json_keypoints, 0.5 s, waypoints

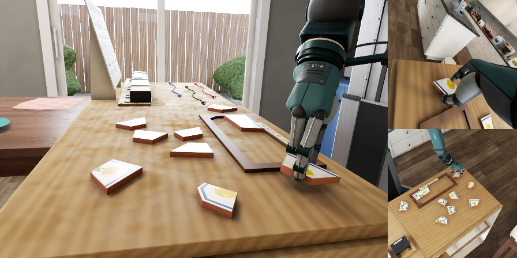R 481 378 51, -1 1 -100, 77 63 0, 26, tips 15 18 124, 15 75 125, 6 44 66. Camera 726 674 203, -26 -92 -29, -96 26 3
{"arm": {"points": [481.5, 376.8, 170.7, 462.7, 363.1, 50.7, 498.6, 392.5, 50.7], "thumb": [14.6, 18.2, 124.4], "index": [14.8, 74.9, 125.2], "middle": [6.4, 44.3, 66.0]}}

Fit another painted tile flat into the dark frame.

{"arm": {"points": [459.6, 243.2, 180.5, 439.2, 257.2, 62.0, 469.3, 267.1, 62.2], "thumb": [14.7, 22.7, 124.0], "index": [15.8, 69.0, 124.2], "middle": [6.4, 44.3, 65.9]}}
